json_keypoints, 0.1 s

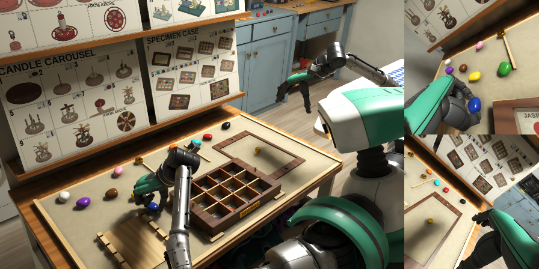R 497 -255 185, 2 1 -100, 100 1 2, 96, tips 15 -12 123, 21 106 124, 4 106 125, -13 107 122, -28 104 102. L 584 300 28, 2 0 -100, -94 -35 -2, 17, tips 15 -25 125, 15 -69 126, 6 -44 74, -10 -40 66, -22 -39 60. Base. Camera -51 763 709, 60 -62 -50, -72 -70 1
{"right": {"points": [495.3, -255.7, 305.4, 439.3, -255.4, 184.5, 555.3, -254.4, 186.3], "thumb": [15.0, -12.1, 123.1], "index": [21.1, 105.7, 124.2], "middle": [4.0, 106.3, 125.3], "ring": [-12.5, 106.8, 121.6], "little": [-28.2, 104.4, 102.2]}, "left": {"points": [581.4, 299.8, 147.5, 566.4, 293.3, 27.2, 601.0, 306.0, 27.9], "thumb": [15.0, -24.6, 124.6], "index": [15.2, -69.2, 125.9], "middle": [6.3, -43.5, 73.9], "ring": [-9.9, -40.0, 66.4], "little": [-21.6, -38.8, 59.9]}, "base": [0.0, 0.0, 0.000]}

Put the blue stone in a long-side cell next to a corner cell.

{"right": {"points": [495.2, -255.7, 305.4, 439.2, -255.4, 184.5, 555.2, -254.3, 186.4], "thumb": [14.9, -11.9, 123.1], "index": [21.1, 105.6, 124.2], "middle": [3.9, 106.2, 125.3], "ring": [-12.6, 106.7, 121.6], "little": [-28.2, 104.3, 102.2]}, "left": {"points": [581.0, 300.5, 149.2, 573.3, 296.7, 29.0, 593.4, 304.0, 29.4], "thumb": [16.0, -30.7, 122.7], "index": [16.1, -62.0, 124.1], "middle": [6.3, -43.5, 72.9], "ring": [-9.9, -40.0, 64.4], "little": [-20.6, -38.8, 58.9]}}
